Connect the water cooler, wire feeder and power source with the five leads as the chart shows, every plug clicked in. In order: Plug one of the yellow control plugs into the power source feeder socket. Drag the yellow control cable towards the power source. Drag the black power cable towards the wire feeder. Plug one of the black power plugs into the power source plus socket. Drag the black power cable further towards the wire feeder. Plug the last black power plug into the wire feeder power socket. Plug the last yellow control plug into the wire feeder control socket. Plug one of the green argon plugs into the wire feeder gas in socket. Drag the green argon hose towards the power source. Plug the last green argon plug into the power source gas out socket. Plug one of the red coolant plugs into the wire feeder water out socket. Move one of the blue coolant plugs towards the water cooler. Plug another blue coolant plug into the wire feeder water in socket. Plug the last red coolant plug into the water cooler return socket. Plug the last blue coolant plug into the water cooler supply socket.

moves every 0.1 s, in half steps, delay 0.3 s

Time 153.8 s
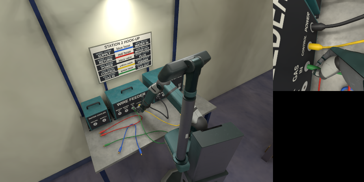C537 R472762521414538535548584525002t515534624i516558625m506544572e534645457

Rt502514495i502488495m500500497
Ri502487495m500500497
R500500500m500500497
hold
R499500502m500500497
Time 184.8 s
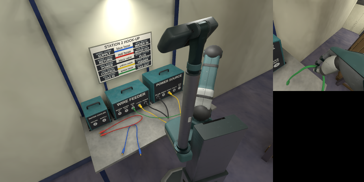C537 R639702545476592530579501561000t516541625i522549625m506545563e603595451

hold
hold
hold
hold
hold
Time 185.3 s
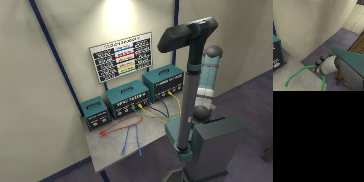C537 R639702545476592530579501561000t516541625i522549625m506545563e603595451

hold
hold
hold
hold
hold
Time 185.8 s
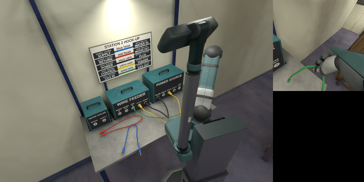C537 R639702545476592530579501561000t516541625i522549625m506545563e603595451

hold
hold
hold
hold
hold
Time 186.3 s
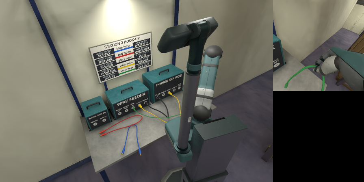C537 R639702545476592530579501561000t516542625i522549625m506545563e603595451

hold
hold
hold
hold
R491522509500498500500
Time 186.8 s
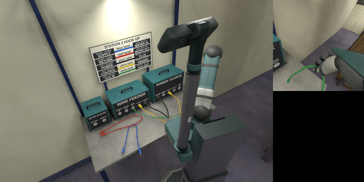C537 R639702545476592530579501561000t516542625i522549625m506545563e603595451

R485548517
R482562522502496501500
R482560522502496501500
R484560519502496501500
R488562514501496498500
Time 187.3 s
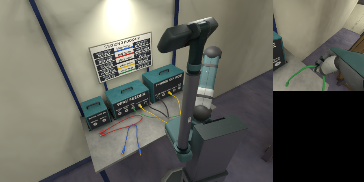C537 R636710548475592530578501562000t516542625i522549625m506545563e604599456

R502564501499496497500
R514566487496494494500
R523564478495494493500
R526564475493496492500
R526564475492496494500
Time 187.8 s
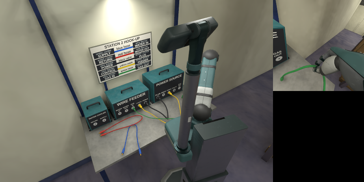C537 R635727549476593528576500565000t516542625i522549625m506545563e608609465

R526564475492496494500
R527562473493496492500
R524562474493494492500
R523560478494494495500
R522560480494496495500
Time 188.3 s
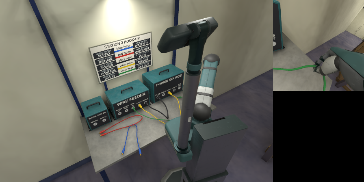C537 R642744543481596521573499569000t516542625i522549625m506545563e614618470

R520560479494496495500
R519560480494496495500
R518558482494496495500
R518558482494496495500
R517556484496496495500
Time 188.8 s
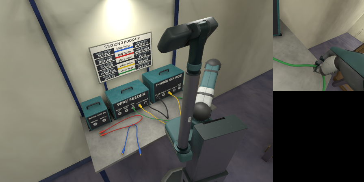C537 R648759537485598514570500572000t516542625i522549625m506545563e620629474

R513552488497496496500
R506546492499498497500
R504538497
R501522498
R500508500
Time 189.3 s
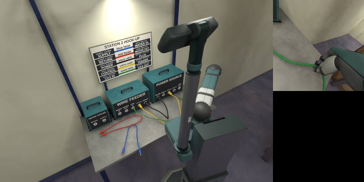C537 R651774534488599511568500574000t516542624i522549625m506545563e624641476

hold
hold
hold
Rt501509496i496492496m500499502
Rt500495499i495506499m500499506
